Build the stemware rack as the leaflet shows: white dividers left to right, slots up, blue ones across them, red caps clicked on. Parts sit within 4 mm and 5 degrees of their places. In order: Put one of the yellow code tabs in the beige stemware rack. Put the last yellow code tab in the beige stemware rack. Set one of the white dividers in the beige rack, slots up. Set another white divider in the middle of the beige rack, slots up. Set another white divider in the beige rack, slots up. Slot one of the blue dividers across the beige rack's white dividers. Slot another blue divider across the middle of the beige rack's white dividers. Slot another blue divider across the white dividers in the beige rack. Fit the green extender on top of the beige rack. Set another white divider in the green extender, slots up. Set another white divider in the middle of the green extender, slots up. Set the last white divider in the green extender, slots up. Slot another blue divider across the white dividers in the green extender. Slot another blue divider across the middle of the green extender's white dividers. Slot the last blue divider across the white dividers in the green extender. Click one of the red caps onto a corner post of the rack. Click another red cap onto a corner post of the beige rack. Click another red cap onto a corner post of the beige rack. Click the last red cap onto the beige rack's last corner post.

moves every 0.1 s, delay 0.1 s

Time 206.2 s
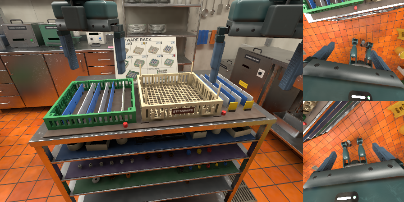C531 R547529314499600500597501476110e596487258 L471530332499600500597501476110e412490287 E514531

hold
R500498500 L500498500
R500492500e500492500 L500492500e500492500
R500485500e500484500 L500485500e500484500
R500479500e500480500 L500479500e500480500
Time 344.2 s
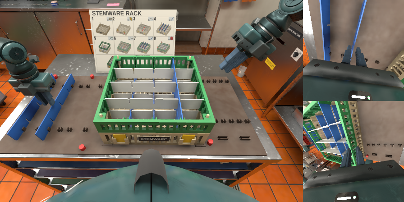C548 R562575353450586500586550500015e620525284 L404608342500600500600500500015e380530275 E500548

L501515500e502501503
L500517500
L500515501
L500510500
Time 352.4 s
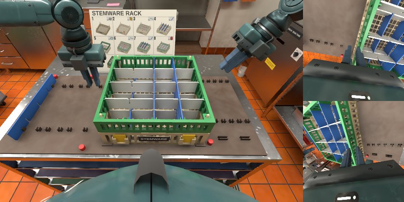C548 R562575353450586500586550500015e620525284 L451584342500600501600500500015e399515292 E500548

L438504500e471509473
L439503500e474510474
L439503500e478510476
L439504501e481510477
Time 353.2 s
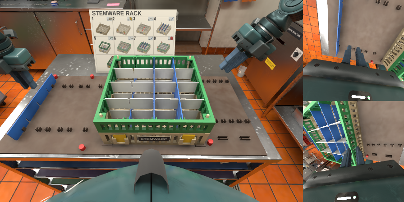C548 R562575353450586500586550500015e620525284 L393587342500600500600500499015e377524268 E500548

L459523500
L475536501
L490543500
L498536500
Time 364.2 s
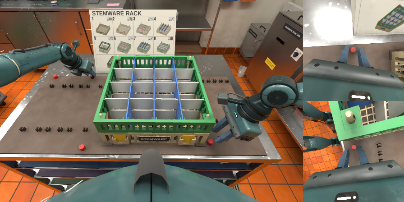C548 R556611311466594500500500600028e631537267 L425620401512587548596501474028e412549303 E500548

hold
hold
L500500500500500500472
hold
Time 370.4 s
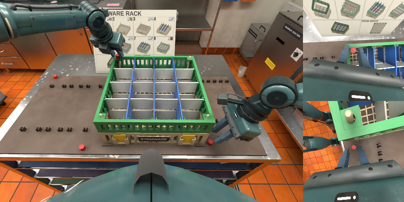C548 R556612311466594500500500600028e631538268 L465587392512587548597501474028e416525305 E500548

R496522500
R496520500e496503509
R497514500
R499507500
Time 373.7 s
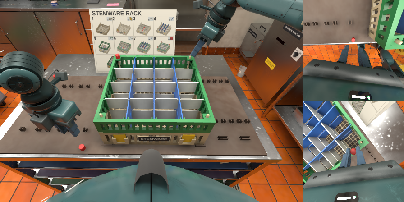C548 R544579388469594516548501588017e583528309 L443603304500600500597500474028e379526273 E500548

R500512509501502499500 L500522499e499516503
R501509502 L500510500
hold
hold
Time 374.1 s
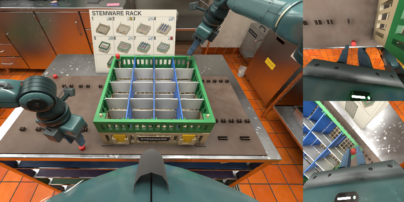C548 R543582392471594517551500586017e580530311 L443612304500600500597500474028e379530274 E500548

R500501500 L500500500
hold
hold
R501503500
R501506500
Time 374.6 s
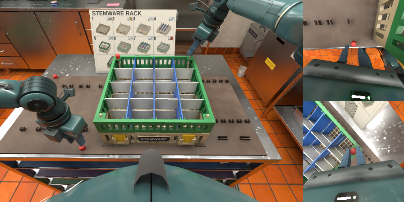C548 R543583392471594517551500586017e580530311 L443612304500600500596500474028e379530274 E500548

R500508500
R500508500
R500508500
R500508500
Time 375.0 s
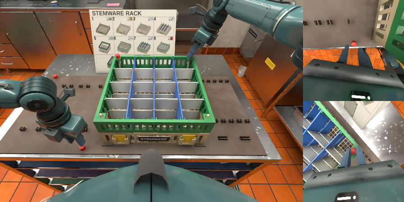C548 R543586392471594517551500586017e580531311 L443612304500600500596500474028e379530274 E500548

R500507500
R500508500
R500509500
hold
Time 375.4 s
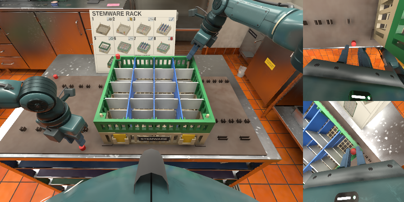C548 R543587393470594518551499586017e580533311 L443612304500600500597500474028e379530274 E500548

R500506500
R500504500
R500502500
R500499500
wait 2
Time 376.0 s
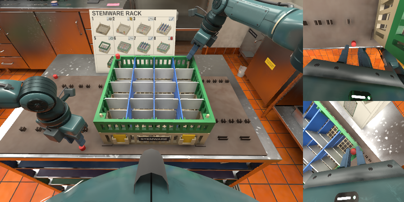C548 R543587392471594517551500586017e580532311 L443612304500600500596500474028e379530274 E500548

hold
hold
R500499500500500500511
hold
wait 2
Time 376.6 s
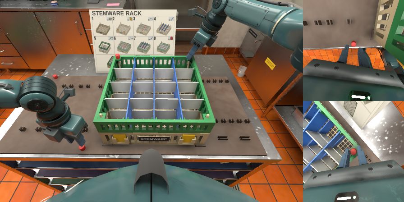C548 R543587392471594517551500586028e580532311 L443612304500600500596500474028e379530274 E500548

hold
hold
L501506500
L501512500
L500519500
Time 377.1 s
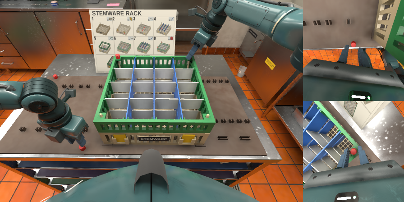C548 R543587392471594517551500586028e580532311 L443613304500600500596500474028e380530274 E500548

L500522500
L500520500
L500515500
L500507500
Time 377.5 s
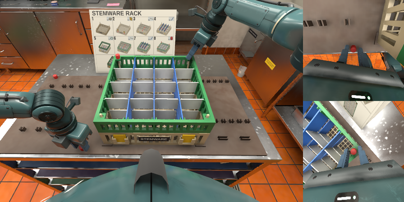C548 R543587392471594517551500586028e580532311 L443622304500600499596500474028e381534277 E500548

hold
L500500500
L500500500500500500472
hold
hold
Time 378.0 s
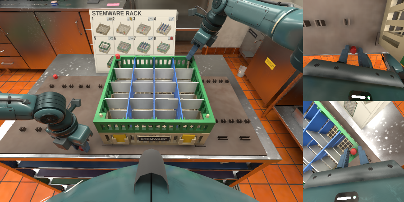C548 R543587392471594517551500586028e580532311 L443623304500600499596500474023e381535277 E500548

hold
hold
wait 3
R500492500 L500493500
R500482500 L500483500
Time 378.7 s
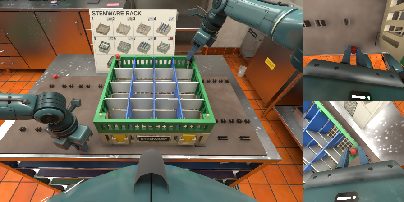C548 R543587392471594517551500586028e580532311 L443623304500600500596500474016e381535277 E500548

R500467500 L500469500
R501458499 L500456499e494482488
R508461494498503500500 L500448499e493479486
R517472488496507501500 L501444500e496480488
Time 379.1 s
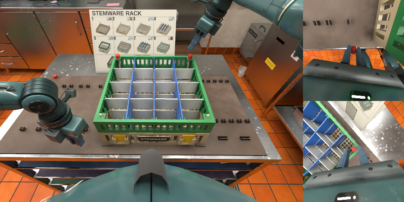C548 R544574392471594518551500586028e579526310 L443610304500600500596500474016e379530273 E500548

R532486481494512502500e535487486 L508445501e503479496
R544496473492516502500e547491479 L518450501e509477508
R551500468491518503500e549496475 L533464503e521475525
R552501467490519503500e545498472 L547478505
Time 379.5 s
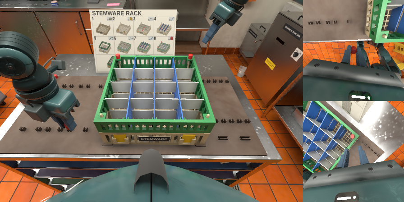C548 R557566384472595515565508576028e593521304 L447586305500600500596500474016e380521272 E500548

R552501467489519503500e539500472 L555490505
R552501467489519503500e535501471 L558497505
R551500467490519503500e532502471 L559500505
R551500467490519503500e529504470 L559500505
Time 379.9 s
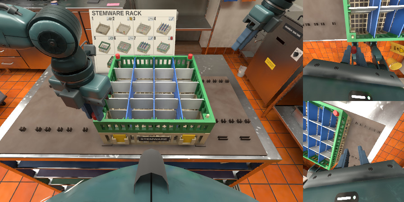C548 R580566370471595509583521551028e611520292 L469580307499600499597501474016e398511289 E500548

R551500468490519503500e525504472 L559500505
R551501468490519503500e521503474 L559501505
R548500469490518502500 L558501505
R543500472491516502500 L558501505
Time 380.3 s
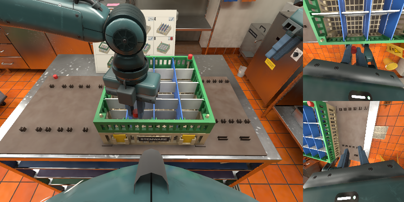C548 R602566355468595504593531521028e623522279 L495580309499600499597501474016e423508302 E500548

R531500480494511502500 L559500505
R520500488496507501500 L559500506
R509500495 L557501506e555506500
R502500499 L554501506e553505495
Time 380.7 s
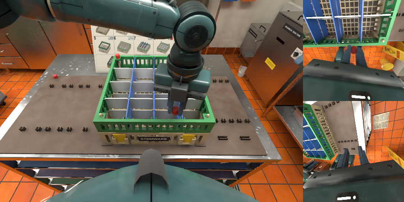C548 R617566346465594501594535500028e628524272 L521580312499600499597501474016e448510307 E500548

L545501505
L533503504
L518508503
L506511502
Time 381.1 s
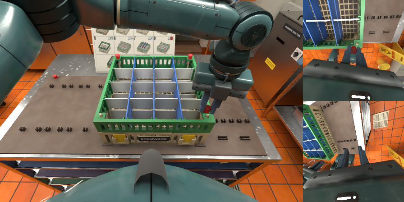C548 R618566346466594500594534500028e628524272 L541581314499600500597501474016e468514305 E500548

L501508501
hold
hold
hold
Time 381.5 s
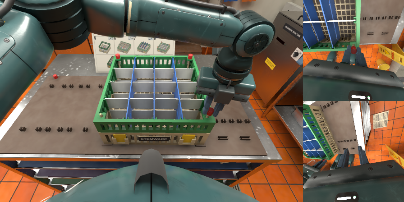C548 R618566346466594500594534500028e628524272 L543584314500600500597500474016e469516305 E500548

L500503501
L500506501
L500507500
L500507500
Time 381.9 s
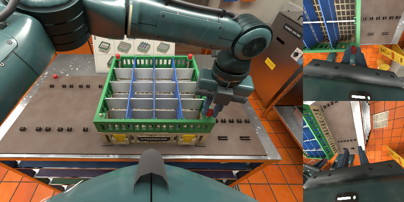C548 R617566346466594500594534500028e628524272 L543585314500600500597500474016e470516305 E500548

L500508500
L500508500
L500508500
L500508500
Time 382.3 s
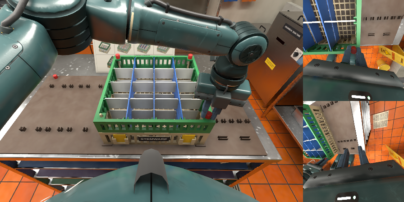C548 R618566346466594500594534500028e628524272 L543588314500600500597500474016e470518306 E500548

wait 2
L500506500
L500504500
L500501500
L500499500
hold
